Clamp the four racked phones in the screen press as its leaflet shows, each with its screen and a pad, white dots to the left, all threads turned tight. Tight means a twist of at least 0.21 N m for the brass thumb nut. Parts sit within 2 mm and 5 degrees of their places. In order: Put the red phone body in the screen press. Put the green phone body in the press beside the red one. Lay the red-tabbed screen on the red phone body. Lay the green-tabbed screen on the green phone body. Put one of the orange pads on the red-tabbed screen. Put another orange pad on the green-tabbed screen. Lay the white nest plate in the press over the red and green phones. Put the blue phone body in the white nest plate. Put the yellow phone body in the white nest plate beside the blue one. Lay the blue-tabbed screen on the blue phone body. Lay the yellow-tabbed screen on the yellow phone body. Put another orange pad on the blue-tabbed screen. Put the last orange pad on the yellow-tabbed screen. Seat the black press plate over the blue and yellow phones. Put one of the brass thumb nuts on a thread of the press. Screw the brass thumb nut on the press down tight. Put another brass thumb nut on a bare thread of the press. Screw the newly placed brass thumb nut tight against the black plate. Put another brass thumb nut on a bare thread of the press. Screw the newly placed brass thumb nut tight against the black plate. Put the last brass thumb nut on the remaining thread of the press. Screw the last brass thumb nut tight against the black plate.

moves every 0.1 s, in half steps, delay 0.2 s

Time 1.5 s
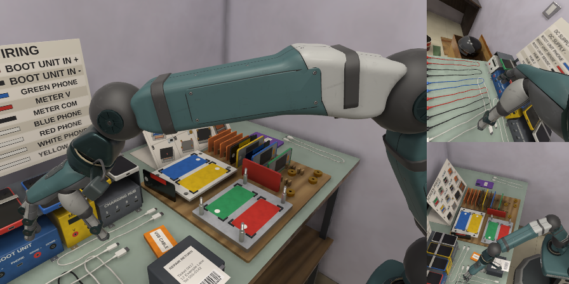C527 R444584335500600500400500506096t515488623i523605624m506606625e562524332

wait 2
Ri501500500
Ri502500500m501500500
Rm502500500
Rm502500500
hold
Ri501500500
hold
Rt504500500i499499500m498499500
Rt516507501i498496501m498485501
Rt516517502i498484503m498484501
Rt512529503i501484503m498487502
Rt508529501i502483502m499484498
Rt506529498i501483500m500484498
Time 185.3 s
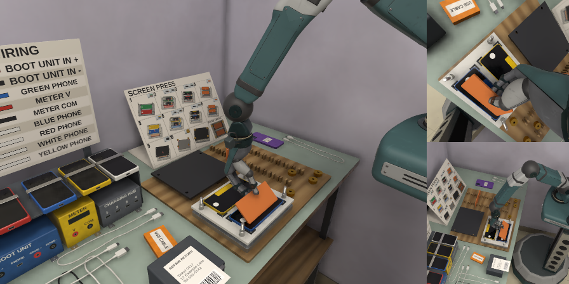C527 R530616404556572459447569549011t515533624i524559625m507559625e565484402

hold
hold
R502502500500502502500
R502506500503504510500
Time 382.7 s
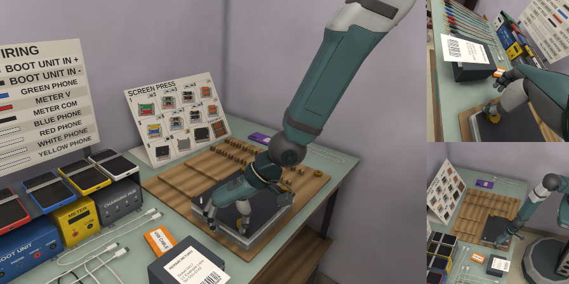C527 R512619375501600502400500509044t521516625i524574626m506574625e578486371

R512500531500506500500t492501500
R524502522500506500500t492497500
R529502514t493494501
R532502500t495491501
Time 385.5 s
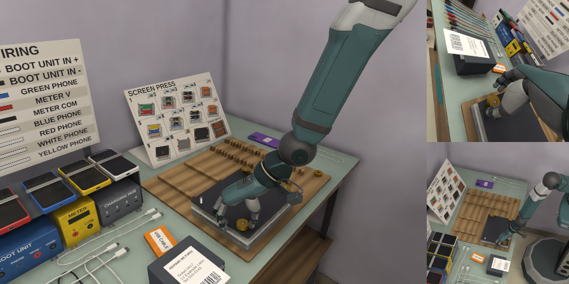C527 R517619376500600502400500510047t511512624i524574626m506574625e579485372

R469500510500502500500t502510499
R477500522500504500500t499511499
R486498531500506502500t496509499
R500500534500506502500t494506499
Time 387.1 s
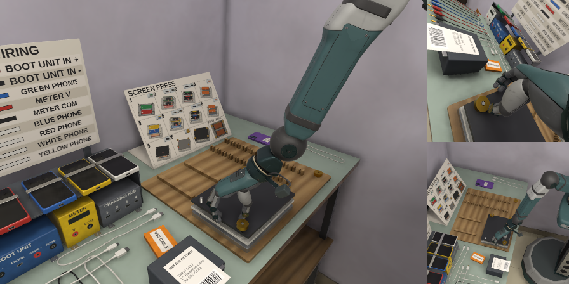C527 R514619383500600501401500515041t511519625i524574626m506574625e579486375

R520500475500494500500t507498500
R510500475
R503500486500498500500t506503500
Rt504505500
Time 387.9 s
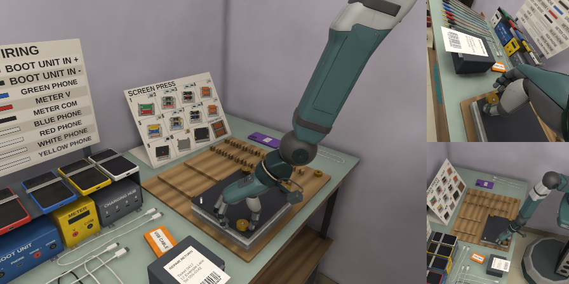C527 R519619378500600502401500511044t518515625i524574626m506574625e580485373

R489500483500496500500t499507499
R485500483500496500500
R485498487t499508499
Rt499509499
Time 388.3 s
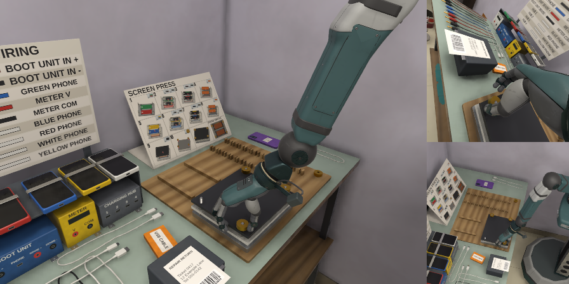C527 R518619375501600502400500510044t516516625i524574626m506574625e579485372

hold
Rt498508499
Rt498508499
Rt497508499
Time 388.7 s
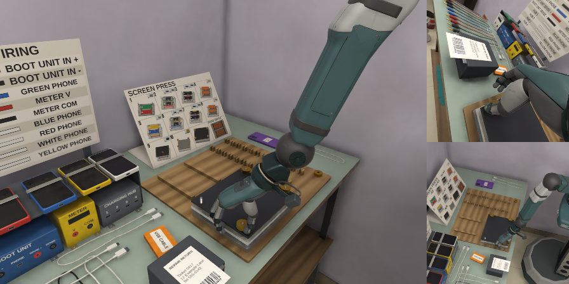C527 R516619374500600501400500509041t517518624i524574626m506574625e579485371

R496500500
R488500499500498500500t496507499
R480500499
R476500504t495506499
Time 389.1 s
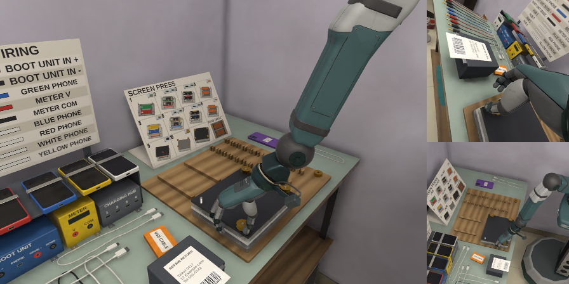C527 R516619374500600501400500509039t517520624i524574626m506574625e579485371

R480500507
R488500505t494503499
R494500502t493501499
Rt494499500
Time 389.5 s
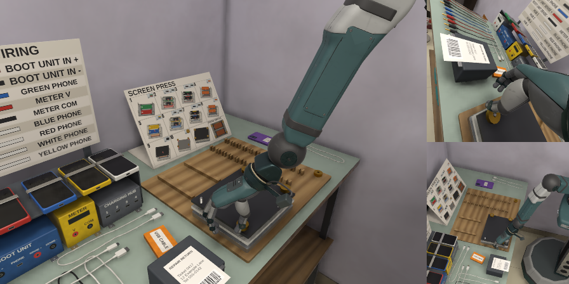C527 R512619374501600501400500509035t518524624i524574626m506574625e578486371

R500500500500500500500t495497500
Rt495496500
R502500502t495495500
R500500504t495494501
R497500510500500500500t495493501
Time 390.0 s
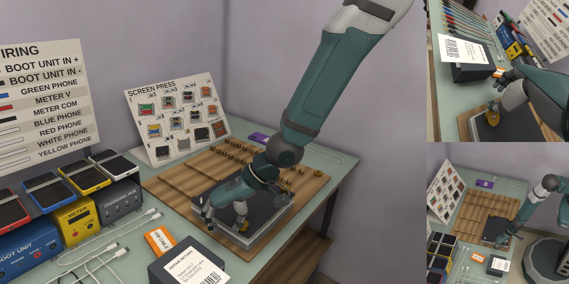C527 R511619374500600501400500509034t515525624i524574626m506574625e578487371

R495500516500502500500t495492501
R495500520500504500500t495492500
R499500520500504500500t495492500
R503502512t495491500
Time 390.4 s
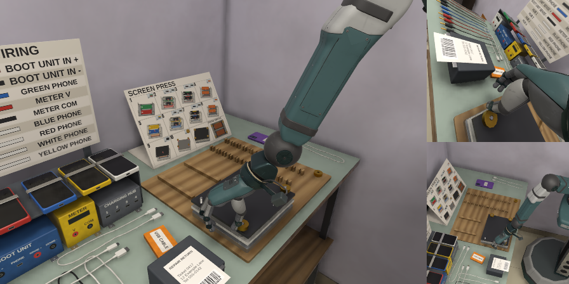C527 R510619376500600502400500510036t515523624i524574626m506574625e578487372

hold
Rt495491500
Rt495491500
R506504504
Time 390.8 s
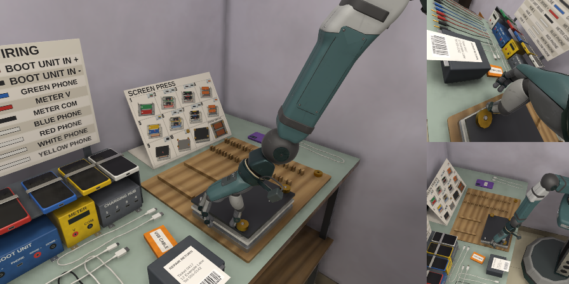C527 R509619379500600501401500512038t515522624i524574626m506574625e578487373

R511504509500502500500t495490500
R515504515
R519504517500502498500
R521504515500502498500t494488500
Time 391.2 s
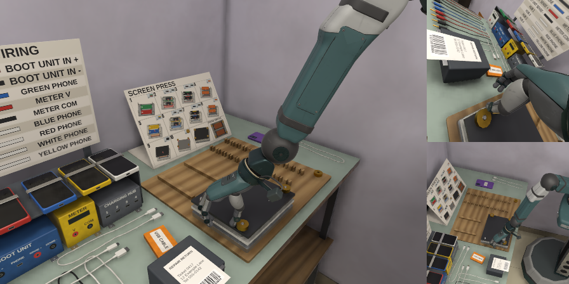C527 R509619379500600501401499513038t516521624i524574626m506574625e578487373

R515502507t499490500
Rt501492501
Rt503497501
Rt505500501
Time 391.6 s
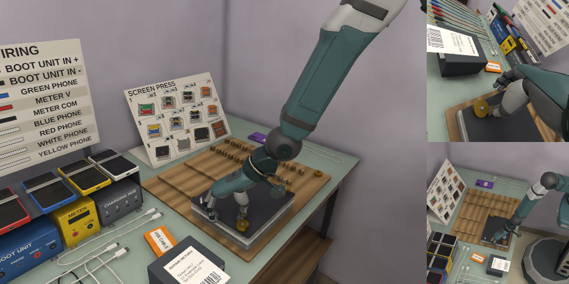C527 R512619382500600501401500515046t509513624i524574626m506574625e578487375

R500498502t506502501
R497490510500502500500t506503500
R497482514502500502500t507504500
R506476504512486501500t506505500
R521478487522468502500t501504500
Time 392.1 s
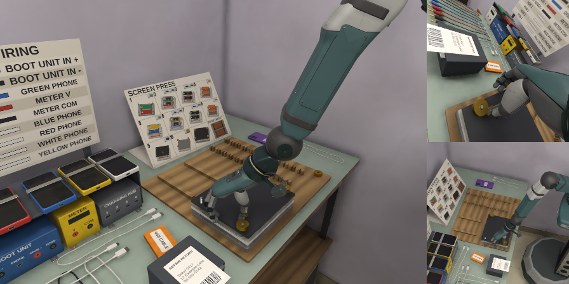C527 R512618383501600502401500515046t512513625i524574626m506574625e579486375

R530486474534452504500
R538496467540444505500t498502500
R538500467540444505500
R532508470536452506500
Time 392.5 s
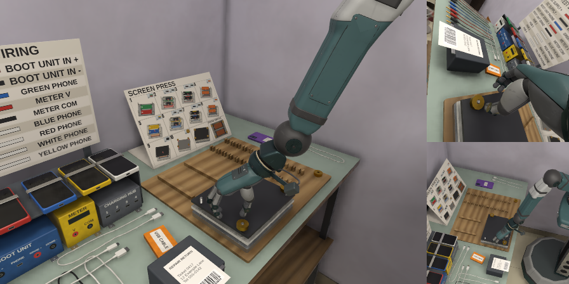C527 R515614382497599516400498494041t516518625i524574626m506574625e581482373

R521524481522470502500
R509534491510488501500
R502524498
R500508500500500500500
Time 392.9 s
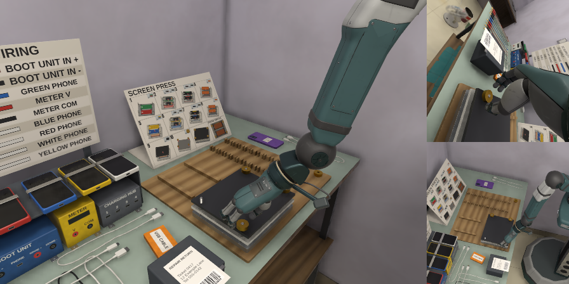C527 R521616377484592537408500462040t515519625i524574626m506574625e581482369

hold
hold
Rt500506500i500494500m500495500
hold
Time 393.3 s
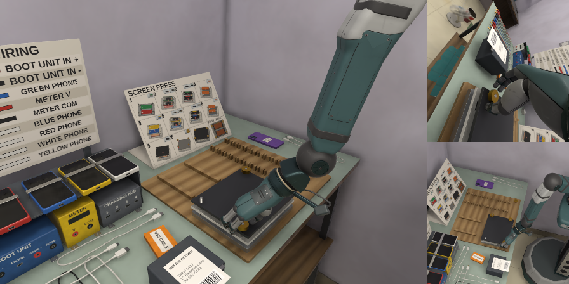C527 R522619377483591538408500460040t515519625i524574626m506574625e579485369

Rt500506500i500494500m500495500
Rt500506500i500494500m500495500
Rt500501500i500494500m500495500
Ri500494500m500495500
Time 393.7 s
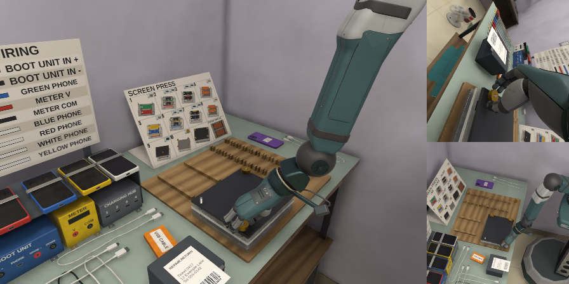C527 R522619377484591538408500460030t515524625i524568626m506570625e579485369

Ri500498499m500495499
Ri500499499m500494500
Rt500510498i499494499m500497499
Rt501521494i499488497m500493497
Rt502525492i498486496m500491495
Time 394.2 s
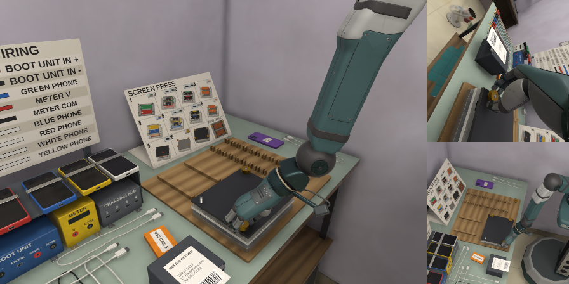C527 R521619377484591538408500460025t515524625i524564626m506563626e579485369

Rm500490495
hold
Ri498486496
hold
R500500500498502498500t502524492m499489495
R500500500496506498500t503528491i497485495m499488495
R498498502488514495500t503531489i496483494m499487494
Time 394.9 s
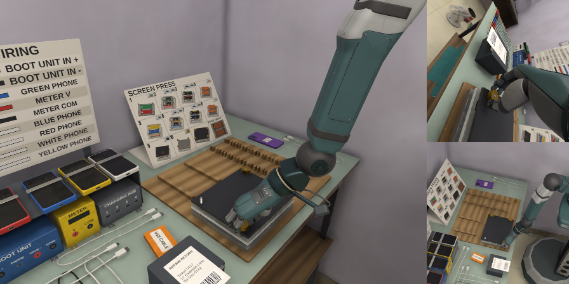C527 R522619377484591537408500461021t515526624i525563626m507563625e579485369

R496498504479524493500t504533487i496483493m499486493
R497498508473534492500
R497498510470538494500m499486494
R497498512470542496500t505532488
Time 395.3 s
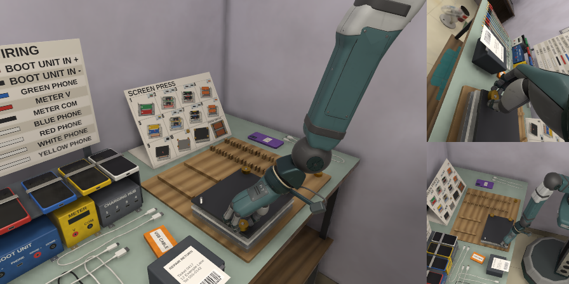C527 R521619377491595529404500473020t514527624i524562626m506563625e580484370

R499498512470542498500
R501498512474538500500
R501498512480530499500
R501500510488516501500
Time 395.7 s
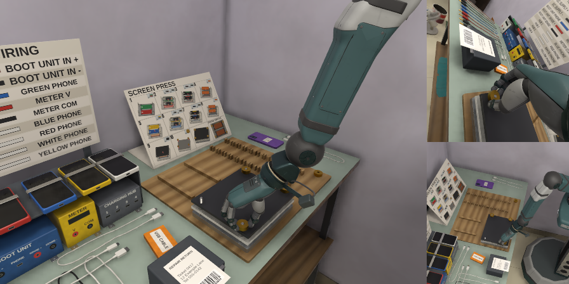C527 R521619377500600509400500501020t513527624i524561626m506563625e580483372

R501500508496506500500
Rt508532488m499485494
hold
R503500508496506500500
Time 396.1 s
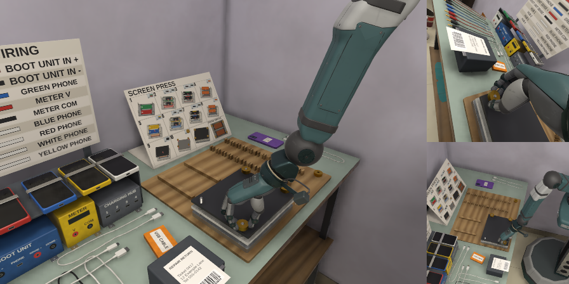C527 R521619377500600502401500511020t512527624i524561626m506563625e580483373

R503500510488520503500
R505500512478532506500
R505500514474540508500
R507502514472542508500t509532488
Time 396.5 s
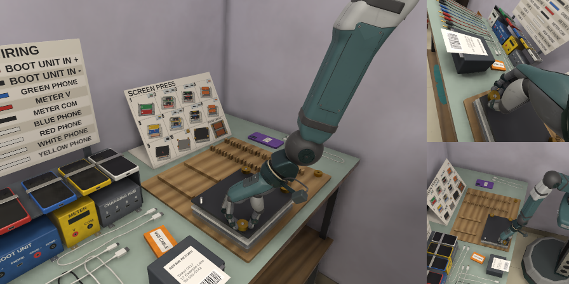C527 R521619377499600497402500519020t513527624i524561626m506563625e580483373

R507502512471542512500
R509502511471542514500
R509502511475536514500t512531488i496483494
R509502509479528511500
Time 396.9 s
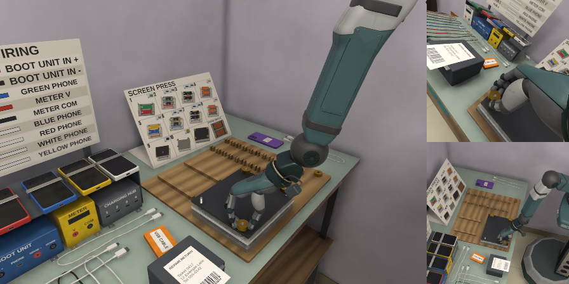C527 R521619377489597479411500546019t511528624i525561626m506563625e580484374

R507502510488518507500t514531488i496481493
hold
hold
Rt511528490i497482493m500489495
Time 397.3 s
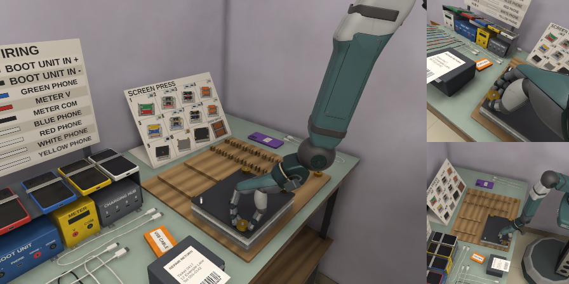C527 R522619378478593470419500559019t512528624i524563626m506561624e579486376

Rt505513496i498492497m500495498
Rt500499500i499500500m500501500
Rt500497500i499503500m499503500
Rt500496500i499504500m499505500
Rt502493500i500510499m500510501
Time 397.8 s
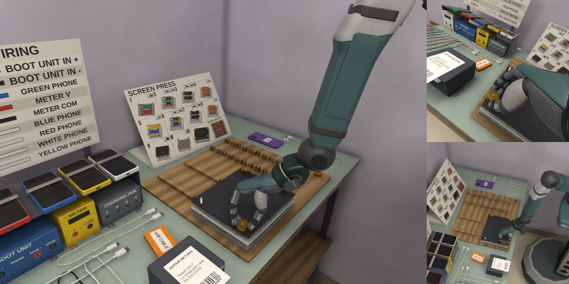C527 R522619378478593470420500559021t512527624i525564626m506562624e579486376

Rt502495500i500508499m501511501
Rt502498500i500504499m501511501
R500500500500500500500i499499500m501508502
Rt501501500m500506502
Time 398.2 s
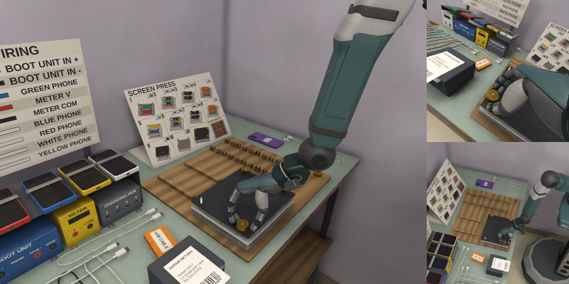C527 R522619379478593470420500560036t513521624i524573625m506571624e579486376

R500502498502498500500i500499500
R496502494510486493500t501501500m500503501
R491500493519472487500m500502501
R489498489533454484500m500501501
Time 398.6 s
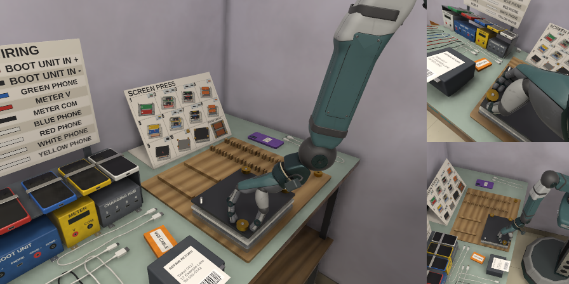C527 R522619379479593471419500559037t514522624i524571625m507575625e579486376

R491498487543438483500m500500501
R495498486551428484500
R497498488553424490500m500496499
R501500490552426498500m500496499
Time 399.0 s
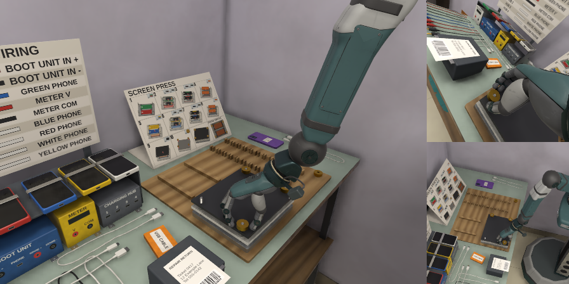C527 R521619378497600492403499526037t515522624i524571625m507576626e580484374

R503502488550432505500
R505502490543444507500m500498500
R504502494535458510500
R502502496521476507500
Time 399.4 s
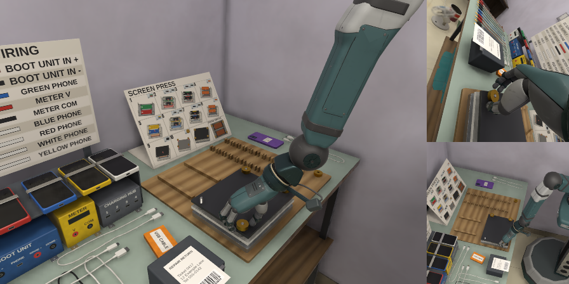C527 R522619377492596527403499475035t515522624i524571625m506572625e580484371

R502502498508490503500
hold
hold
Rt500504500i500495500m500495500
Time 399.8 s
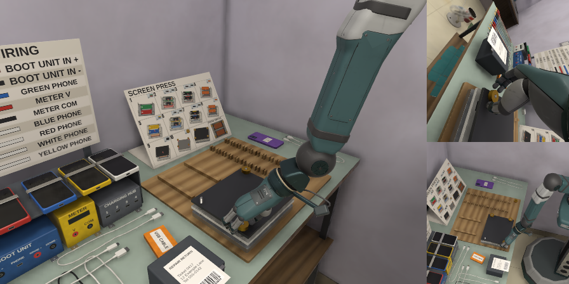C527 R522619377483591538408500460034t515522624i524571625m506571625e579485369

R500498500
Rt500504500i500495500m500495500
Rt500504500i500495500m500495500
Rt500499500i500495500m500495500
Rt500501500i500499500m500499500
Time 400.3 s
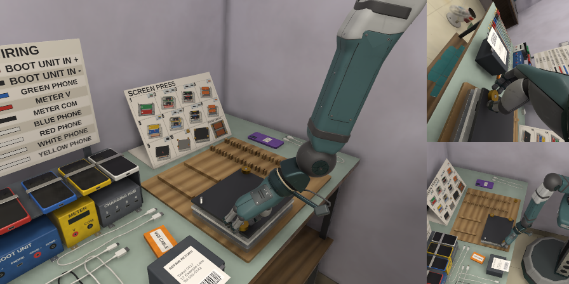C527 R522619377483591538408500460026t515525624i524567625m506567625e579485369

Rt501514497i499494498m500494497
Rt503526492i498489496m499489495
Rt503531488i498486495m499486493
hold
Rt503530489i497485495m499484493
hold
R498498502498504498500
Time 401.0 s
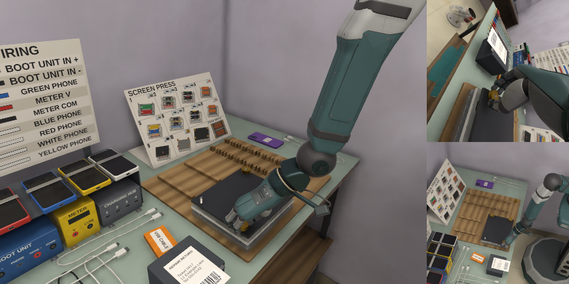C527 R522619377484591538408500460021t515528624i525563625m506564625e579485369

R496498504488516495500
R496498506478528494500
R495498508471536492500
R495496510469540492500
R497496512470542496500t507530488m501486494
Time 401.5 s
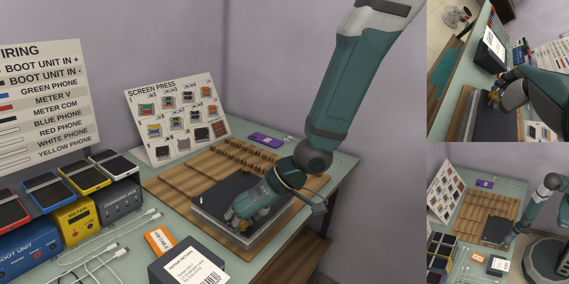C527 R522619376490595531405500470020t513528624i524563625m505563625e580484370

R499498512472542498500
R499498512474538500500
R501498510480530499500t511530488
R501498508488518501500
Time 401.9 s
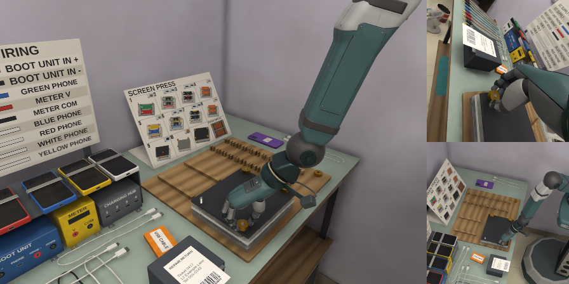C527 R521619377499599512400500497019t510528624i524562625m507563624e580483372

hold
Rt514530488
hold
hold
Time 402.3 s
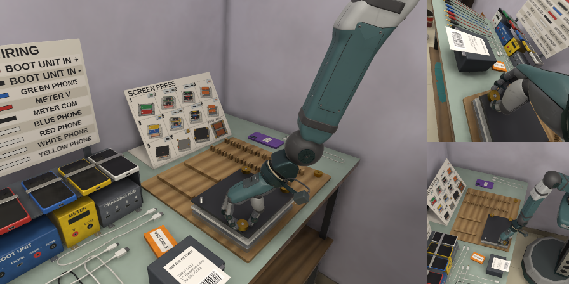C527 R521619377500600502401500511019t509528623i524562625m508563625e580483373

R501500508498504500500t515531488
R503500510
hold
Rt516531488i497486495
hold
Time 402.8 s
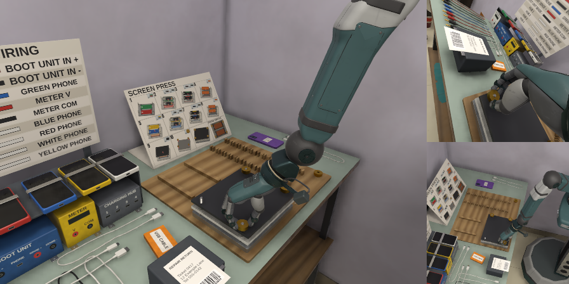C527 R521619378500600502401499512019t510528624i524562625m508563625e580483373

hold
Rt519531487m498486494
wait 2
Ri497485494
hold
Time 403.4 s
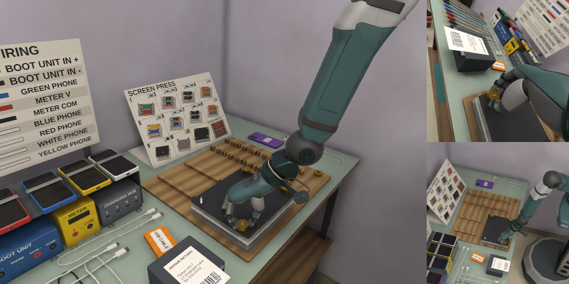C527 R521619378500600502401500512019t512528624i525563625m507563624e580483373

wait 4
R500498506t510516495i498492497m499493497
Rt500499500i500499500m500499500
Rt500498500i500502500m500502500
Rt501496500i500504500m500504500
Rt502491500i500511500m500511500
Rt503491500i500511500
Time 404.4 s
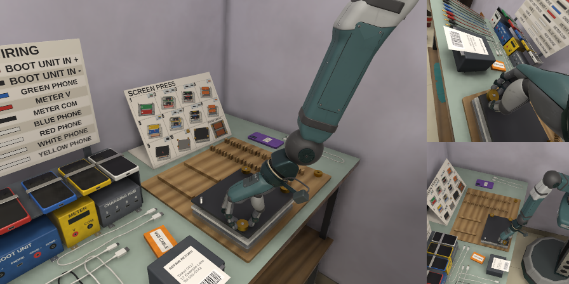C527 R521619378500600502401500512023t512526624i526564625m507564625e580483373

Rt502495500i499507500
Rt501500500i498501500
hold
R500498502
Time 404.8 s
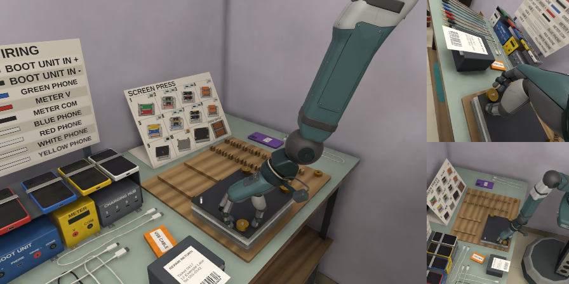C527 R521619378500600501401500513042t514518624i525575625m507574625e581483373

R504478504500502500500
R509446507
R528436530500508500500
R561456564500518500500
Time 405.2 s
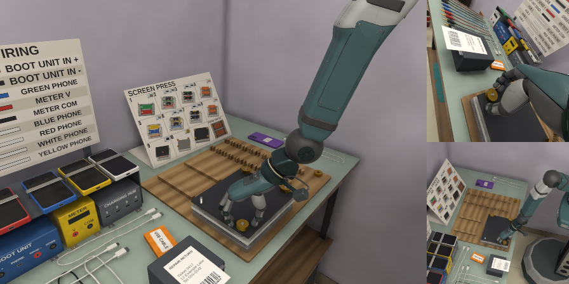C527 R522617379500600501401500513040t515519624i524574625m507575625e581482373

R584486588500524498500
R595504600500528498500
R599512605500532498500
R602514607500534500500
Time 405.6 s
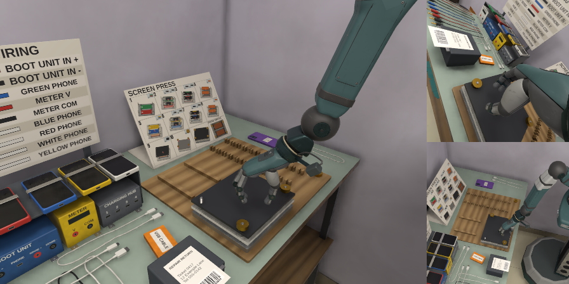C527 R532608390500600501403500524040t515519624i524574625m507575625e591473378

R602516609502536500500
R602516609502536500500
R602516609502538498500
R604516611502538498500
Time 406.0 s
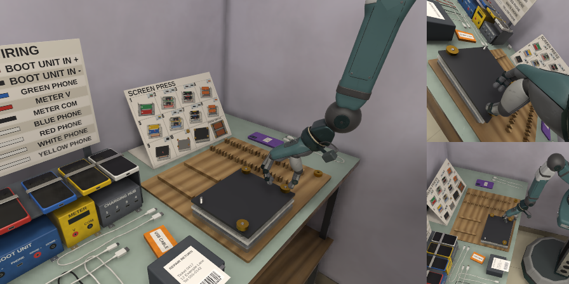C527 R552611410500600501411500546040t515519624i524574625m507575625e597472391

R606516611502540498500
R606516611502540498500
R604518609502540498500
R604520607502538498500
